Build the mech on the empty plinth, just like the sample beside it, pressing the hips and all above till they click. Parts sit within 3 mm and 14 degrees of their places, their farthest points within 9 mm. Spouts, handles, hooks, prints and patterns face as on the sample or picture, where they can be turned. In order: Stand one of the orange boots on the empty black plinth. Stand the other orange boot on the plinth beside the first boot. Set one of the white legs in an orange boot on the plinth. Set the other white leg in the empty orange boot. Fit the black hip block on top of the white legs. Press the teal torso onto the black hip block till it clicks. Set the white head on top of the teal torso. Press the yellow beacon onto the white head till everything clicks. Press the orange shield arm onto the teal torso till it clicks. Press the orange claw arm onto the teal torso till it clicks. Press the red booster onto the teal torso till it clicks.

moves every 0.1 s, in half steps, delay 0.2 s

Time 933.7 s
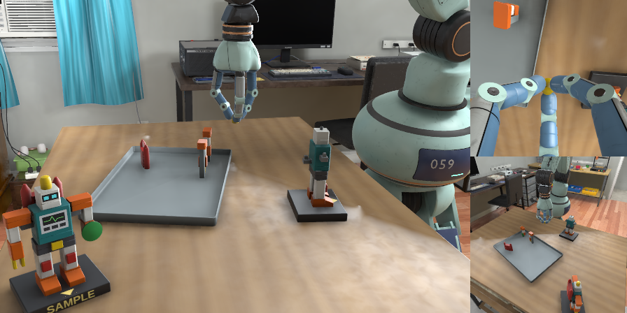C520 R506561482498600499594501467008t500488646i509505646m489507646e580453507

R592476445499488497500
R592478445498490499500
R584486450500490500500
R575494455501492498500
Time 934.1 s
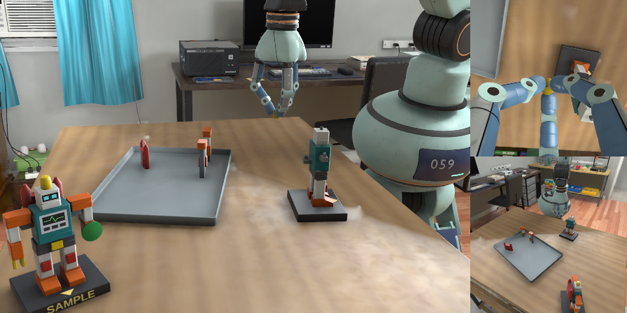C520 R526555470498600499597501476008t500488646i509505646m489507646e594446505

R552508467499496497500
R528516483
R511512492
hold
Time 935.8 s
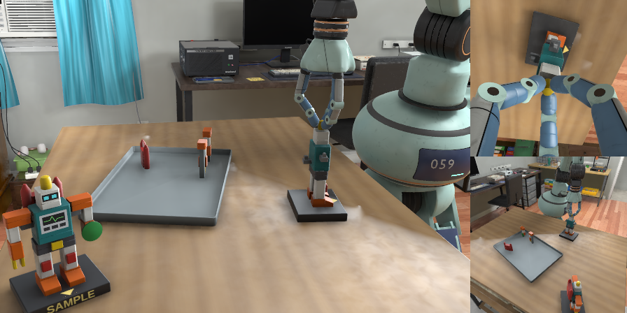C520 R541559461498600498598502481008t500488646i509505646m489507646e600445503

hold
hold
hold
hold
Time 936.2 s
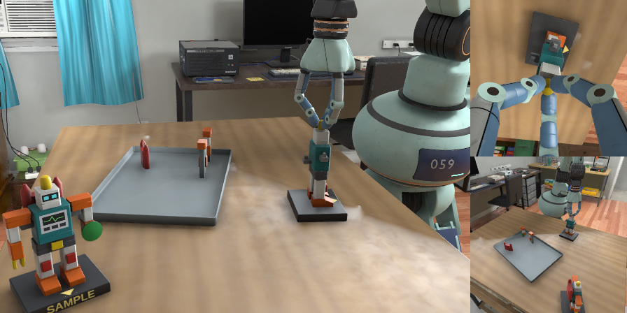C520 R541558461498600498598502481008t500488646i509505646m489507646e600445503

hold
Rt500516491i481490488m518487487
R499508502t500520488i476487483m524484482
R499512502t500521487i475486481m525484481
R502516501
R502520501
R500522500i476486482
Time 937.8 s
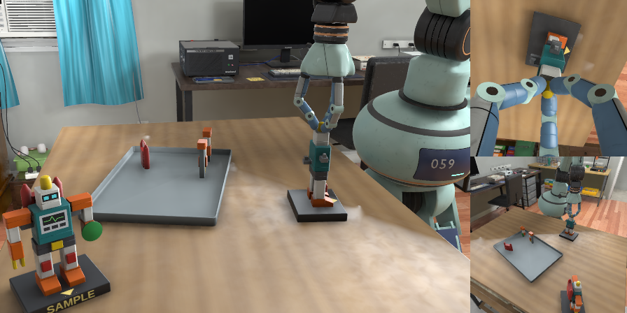C520 R541560461497600497598502481007t500488645i508505644m489507645e599445503

hold
hold
hold
R498500499
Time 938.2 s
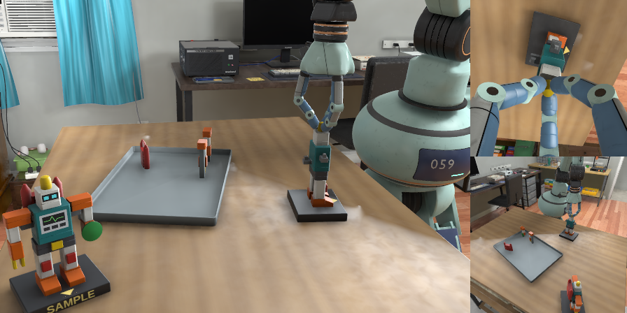C520 R541560461498600497598502481007t500489645i509506645m489507645e599445503

hold
hold
hold
R500500500
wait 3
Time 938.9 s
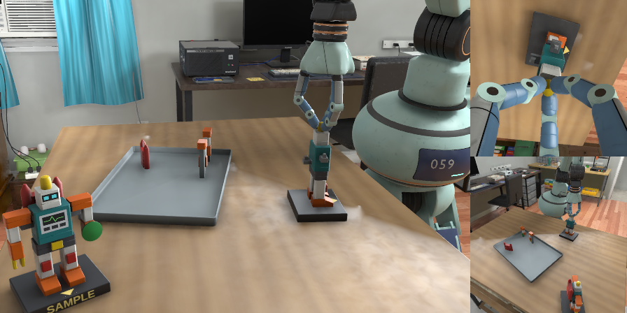C520 R541560461498600498598502481009t500488645i510506646m488508646e599445503

Rt500515492i480488486m520488487
Rt500505497i493496496m507496496
Rt500499500i501500500m499500500
Rt500497500i503502500m497502500
Rt500495500i504502500m496502500
Rt500484500i515509500m486507500
Rt500485501i515508501
Rt500489501i511506501m491505501
hold
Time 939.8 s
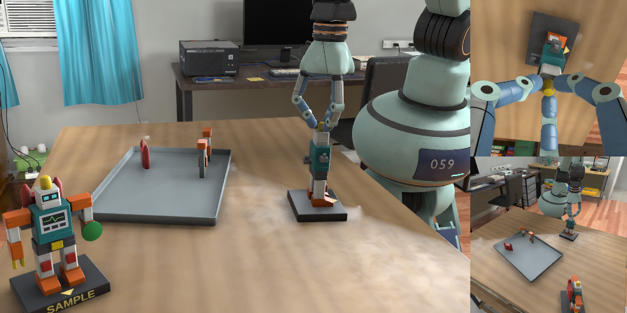C520 R541560461498600498598502481027t500478646i517510646m481511646e599445503

hold
R500498500
R499486502
R496472507502500501500
R477462526502504501500
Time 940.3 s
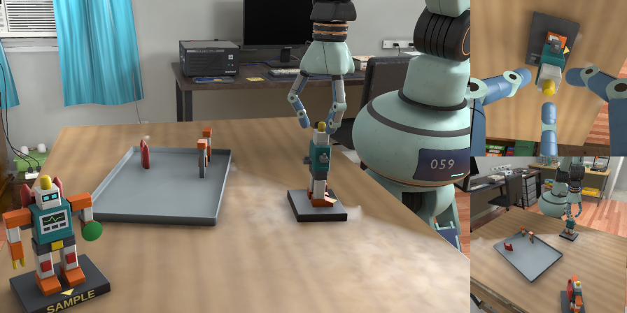C520 R541559461498600498598502481043t500471647i525514646m475515647e600445503

R453462547503508499500
R434482566504510497500
R424508577505514498500
R420524579507516499500
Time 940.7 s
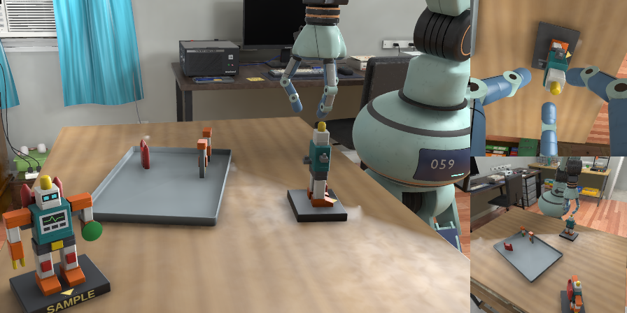C520 R534552468498600499597502477043t500470647i525514646m475515647e598444507

R423534578507516499500
R425538575506518501500
R425538575506520501500
R424538577506520501500
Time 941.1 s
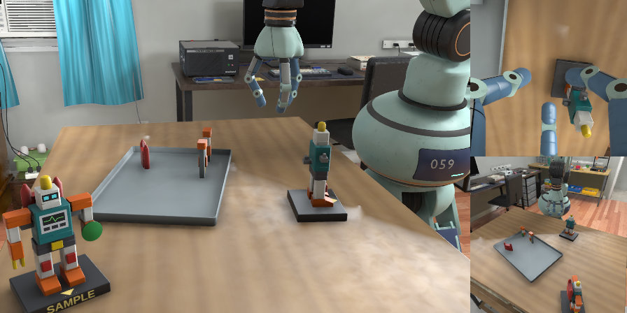C520 R517557486500600503594502466043t500470647i525514646m475515647e585449509

R424540577506518501500
R424542577508516502500
R426542576508514502500
R431540572506512501500
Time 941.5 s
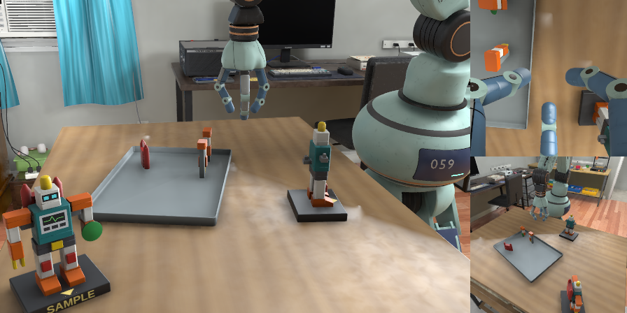C520 R501566503500600508588503453043t500470647i525514646m475515647e570457513

R439540562504510502500
R455534544504506502500
R472526526
R487514511
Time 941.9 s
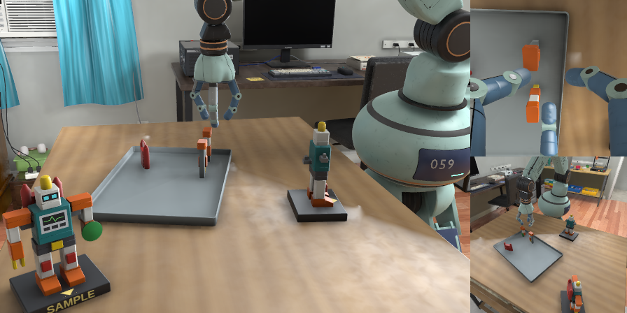C520 R487574518501599511584505445043t500470647i525514646m475515647e558467518

R496504503499502502500
hold
hold
R501512498t500505500i496498500m505497500
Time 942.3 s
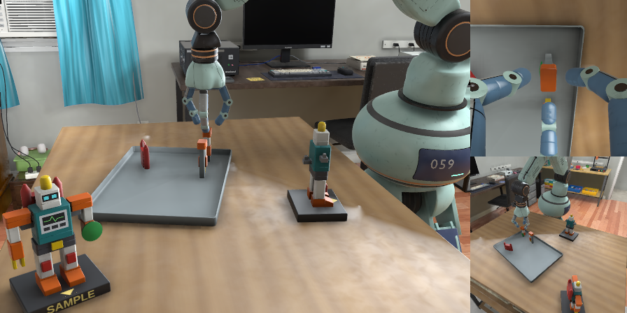C520 R484577520501599512583506444043t500470647i525514646m475515647e557468519

R501524498501500503500
R500526500t500505500i496498500m505497500
R500518500t500505500i496497500m505497500
R502510501t500505500i496497500m505497500
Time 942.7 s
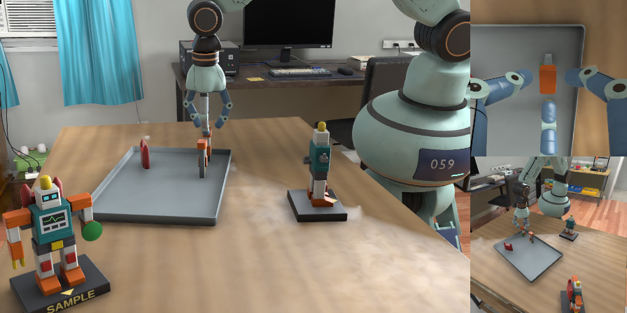C520 R484580520500599512583507444035t500475647i522513647m478513647e556470518

Rt500505500i496497500m505497500
Rt500505500i496498500m505497500
Rt500505500i496498500m505497500
Rt500499500i496498500m501499499
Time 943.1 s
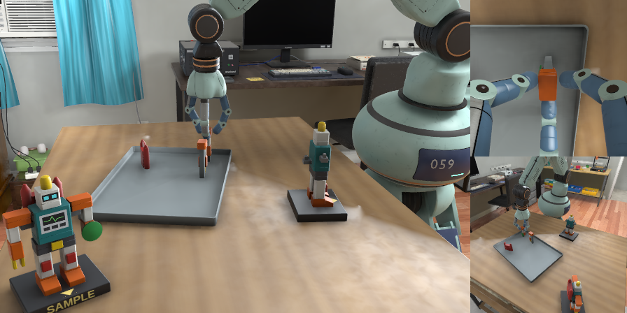C520 R484582520500599512583507444024t500480647i518510647m483510647e556470518

Ri495497500
R500500500t500506497i495497497m508495496
Rt500512496i491495495m513492494
Ri491495494
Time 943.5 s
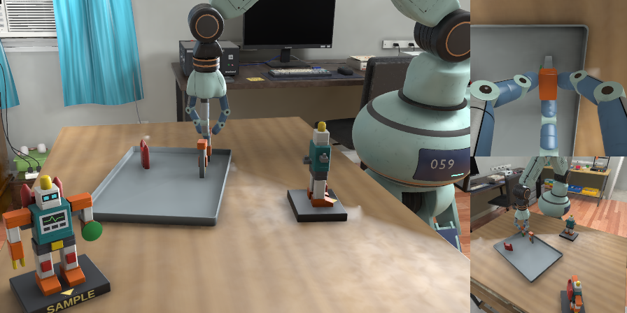C520 R484582520500599512583507444022t500479647i515508647m484509647e556470518

Rt500510496
Ri490494495
hold
R500494500
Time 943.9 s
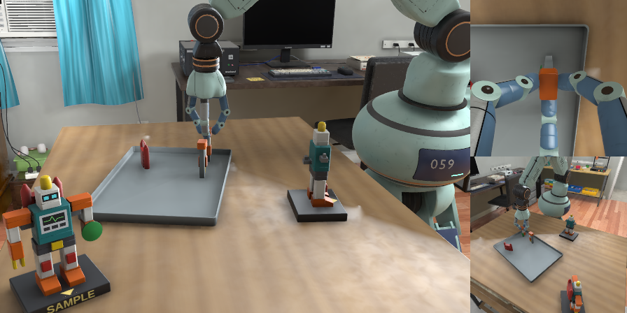C520 R484582520500599512583507444018t500482647i515509646m486509647e556470518

R500488500
R502484501
R502486501
hold
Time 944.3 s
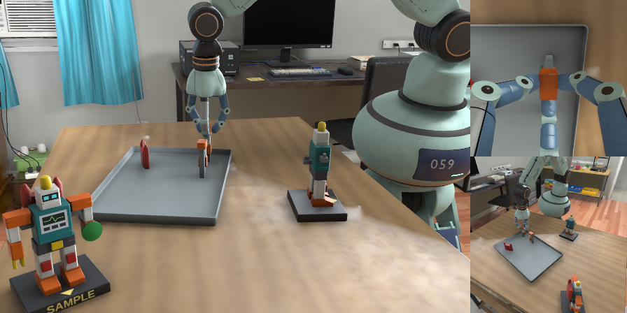C520 R484580520499599512583507444018t500483647i515509646m486509647e556469518

Ri491493494
hold
hold
R500480500
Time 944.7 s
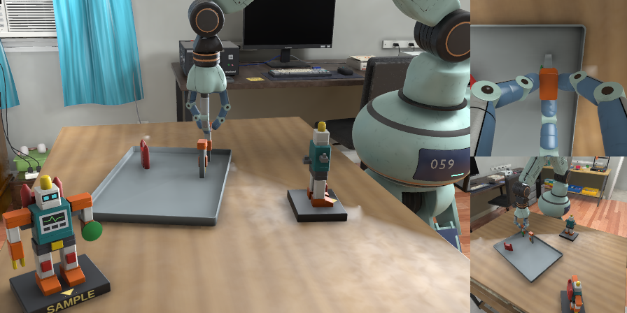C520 R484579520500599512583507444018t500482647i515509646m486509647e557469518

R500456500
R501428498500504500500
R506410494500512500500
R518410485498532504500
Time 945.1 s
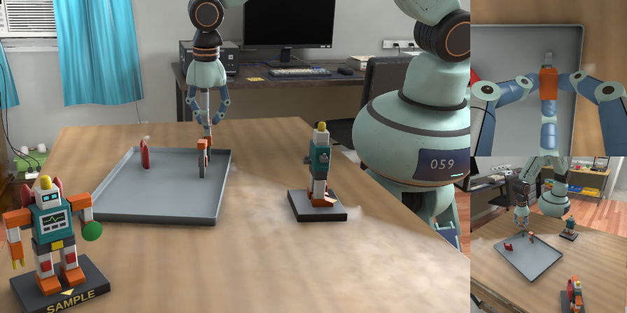C520 R484573520500599512583507444018t500482647i515509646m486509647e560465519

R533422473497554505500t500510496i489492495m512492494
R543440464494568506500i490493495m511492494
R549452461494574506500t500511495i489492494m512491493
R551464457495578504500t500512494i487491492m513491492
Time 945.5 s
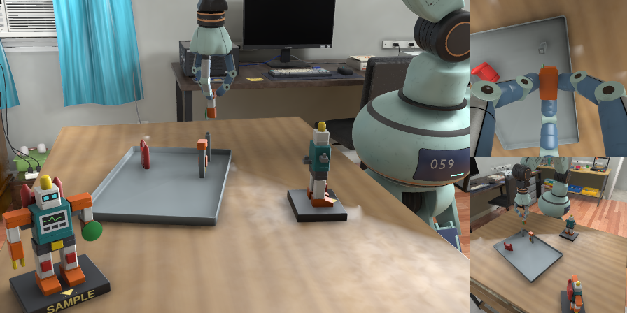C520 R489554515499599510562508422018t500482647i515508646m486509647e570455518

R551474457494578503500t500513494i486491492m514490492
R551480457494580503500
R551482457494582503500
R550486459495582502500
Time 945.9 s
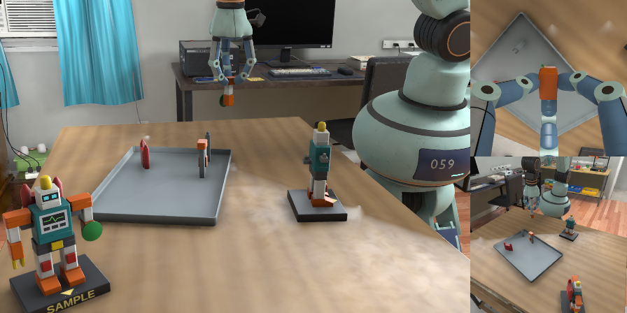C520 R500547506500600505509505401018t500483647i515508646m487508646e580449516

R550488459493584501500
R549488461494584499500
R549490461494582499500
R550492459494582499500
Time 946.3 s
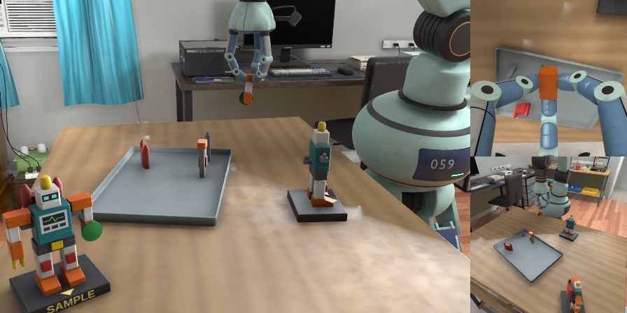C520 R511544497500600501449501414018t500483647i515508646m487508646e589444515

R551492457493582496500
R554494456494582494500
R554500456494580494500
R557508454494576494500
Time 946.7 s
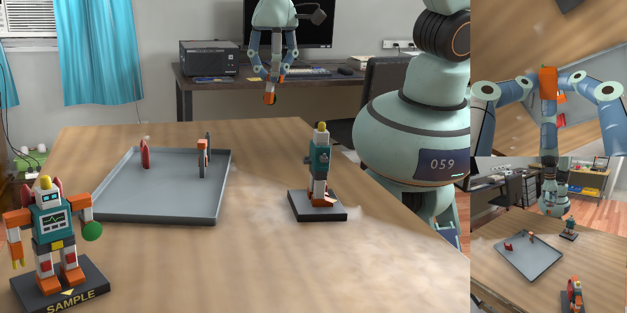C520 R523542487500600496408499460018t500483647i515508646m487508646e598441514

R557518454494576494500
R553538458496572495500
R545558463497564494500
R528578479496544495500
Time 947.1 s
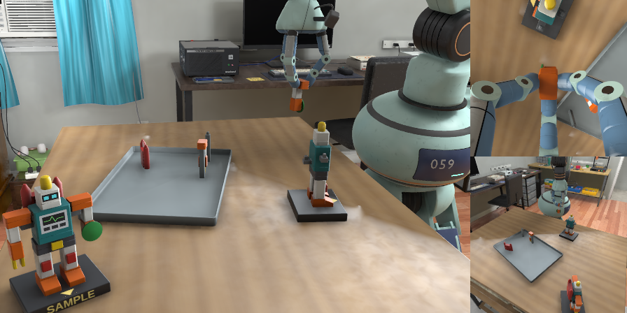C520 R535545477500600492401501516018t500483647i515508646m487508646e604440513

R511590492496522498500i487490493m513490493
R503574499
R500548500500502500500
R500522500t500511495i489491494m511492494
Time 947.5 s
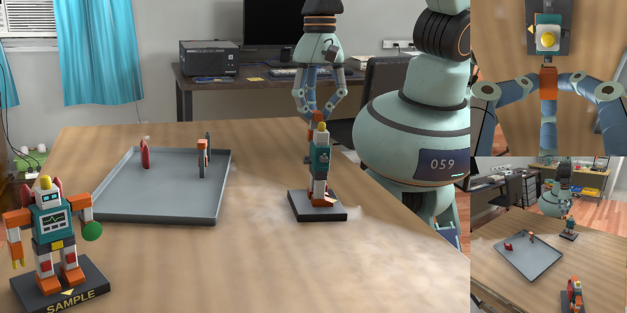C520 R540562473500599490409505542018t500483647i515508646m486508647e598443508

R500506500t500510495i491493495m509493495
hold
hold
hold
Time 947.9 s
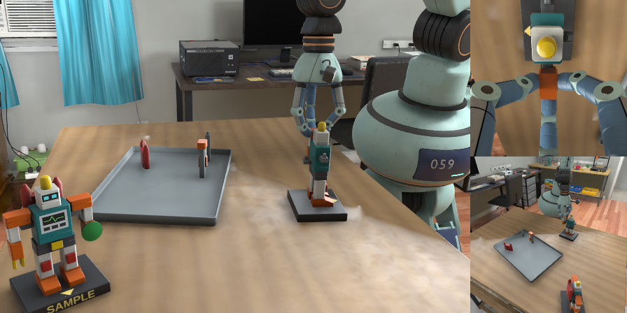C520 R540567473500599490410504543018t500482647i515508646m486508647e596444507

R502502496504504497500
R503506495507508495500
R501510494506506494500
R501510498
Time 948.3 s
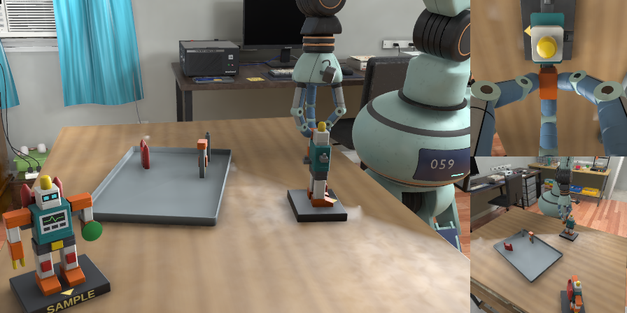C520 R540567473501600492411505545018t500482646i515508646m486508647e596445506

R500510500
R500510500
R500514500i491492495m509492495
R500516500t500511495i489491494m511491494
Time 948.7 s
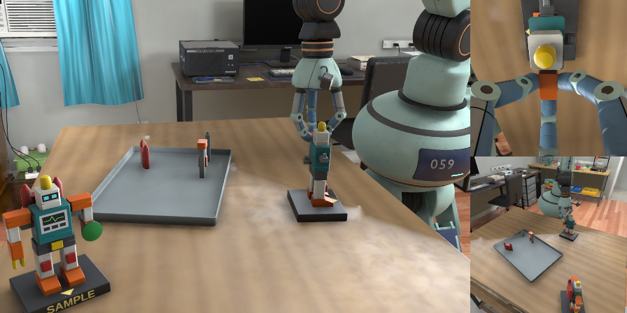C520 R540569472503600493412506546018t500482646i515508646m486508647e594446505

R500512500t500510496i491492495m509493495
R500500500t500512495i490491494m511492494
hold
hold
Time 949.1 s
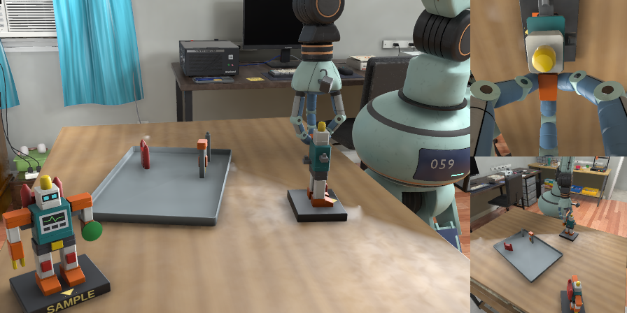C520 R540570472503600493412506546018t500482646i515508646m486508647e594446504

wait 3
Rt500507497i494495497m506495497
Rt500501500i499500500m501500500
Rt500498500i502501500m498501500
Rt500496500i503502500m497502500
Rt500494500i505503500m493504500
Rt500494500i506504501m493504500
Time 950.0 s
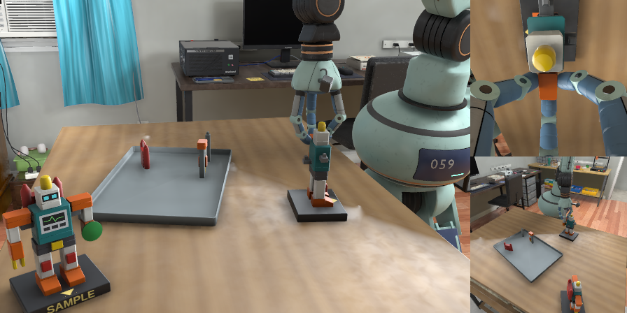C520 R540570472503600493412506546022t500480647i517509646m485509647e594446504

Rt500497500i503502501m495503500
Rm498501500
R500490500t500501500
R500470500
